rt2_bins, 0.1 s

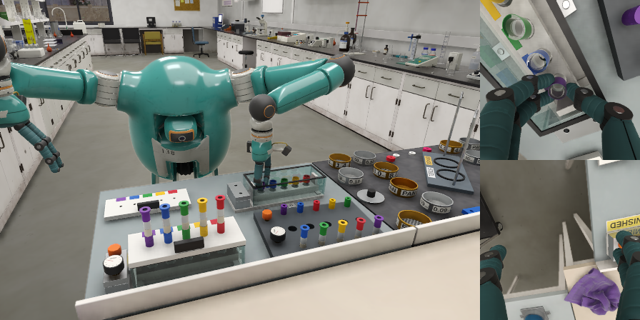R 553 -316 237, 1 0 -100, 0 100 0, 126, tips 0 -75 146, 12 74 147, -12 74 147. L 385 235 63, -5 2 -100, 91 -41 -5, 10, tips 0 14 145, 12 -14 146, -12 -13 147. Camera 1217 45 527, -90 14 -41, 15 99 1

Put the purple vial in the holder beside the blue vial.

0 128 128 128 128 128 128 0 128 128 128 128 128 128 128 128 128 128 128 130 128 128 128 228 128 129 128 128 126 128 128 126 128
